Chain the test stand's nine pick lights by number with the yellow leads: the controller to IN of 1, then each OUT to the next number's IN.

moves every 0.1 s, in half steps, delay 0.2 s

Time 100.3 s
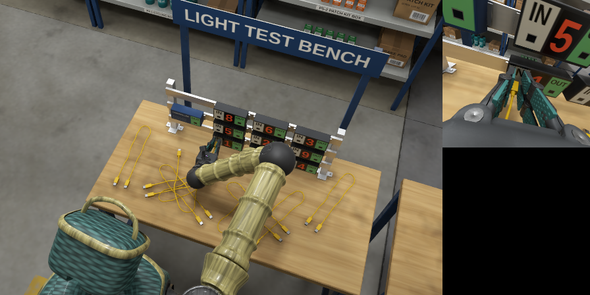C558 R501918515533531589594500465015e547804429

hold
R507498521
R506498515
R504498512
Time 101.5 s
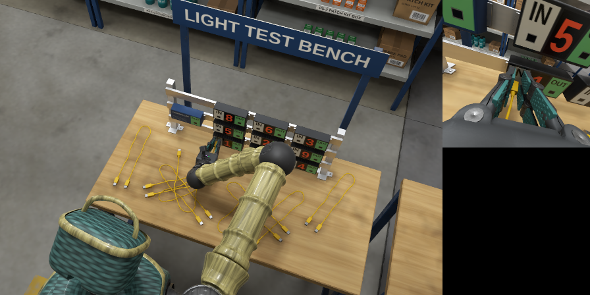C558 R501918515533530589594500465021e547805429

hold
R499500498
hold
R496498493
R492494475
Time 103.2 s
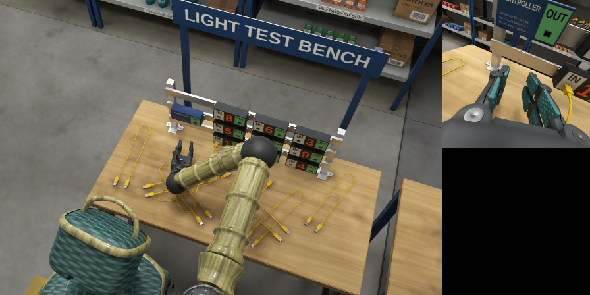C558 R466923513509533594600500490036e530809436

R481524507498494501500
R487514505e488508504
R492508502500498500500e490502503
R494504501500498500500
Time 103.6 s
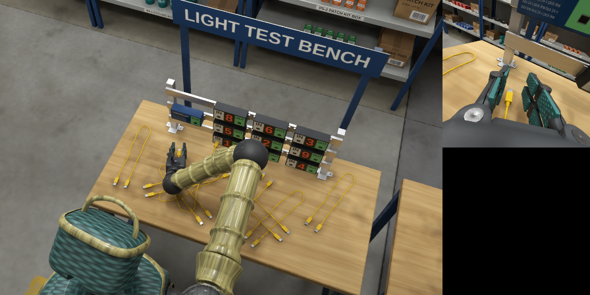C558 R460930516504534594600500496036e526814437

hold
hold
hold
R500500500
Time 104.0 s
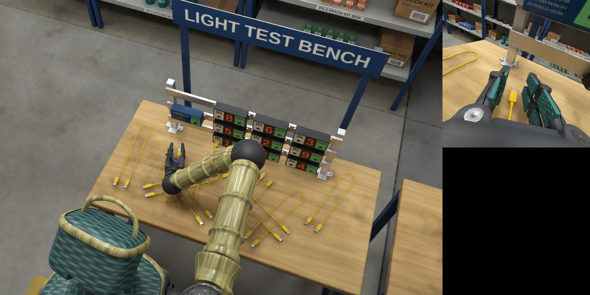C558 R459931516503534594600500497036e525814438

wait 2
R504520498494502501489
R507538496488502499500
R505536497
R502520499
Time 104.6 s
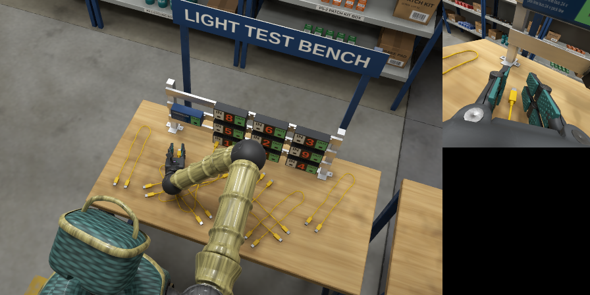C558 R459934516503537593600500496028e525816438

R499512498
R499506498
hold
R500500500
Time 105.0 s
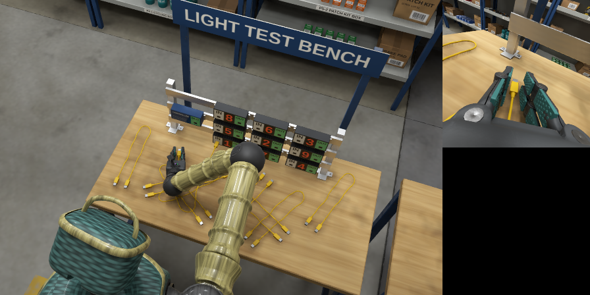C558 R460938515504539592600500496025e525819437

hold
R500500500
hold
hold
R500500500500500500475
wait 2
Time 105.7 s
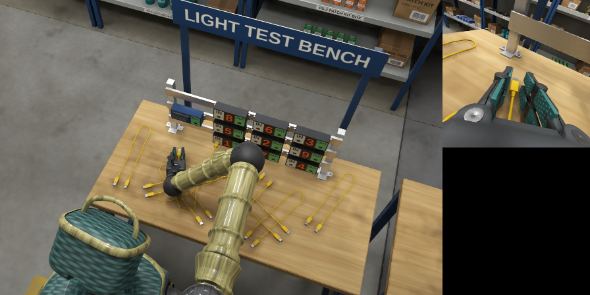C558 R460939515504539592600500496023e525819437

hold
hold
hold
R499470498
R501440497500502500500e507450501
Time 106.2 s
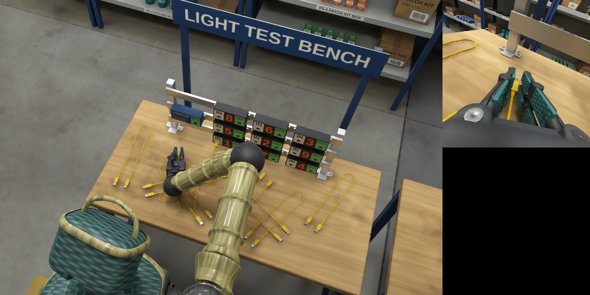C558 R460939515504539592600500496015e525819437

R510418493503508501500e513436500
R518408486504516500500
R524400481506520499500
R528388484508524498500e516428492
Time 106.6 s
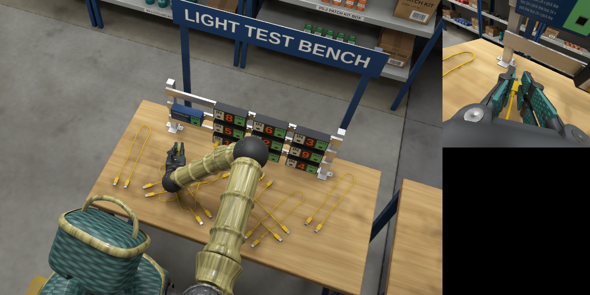C558 R462923513509538592600500490015e529807437

R530398480508526498500e510438493
R529410483508526498500
R530434502508522498500
R532458526505516497500
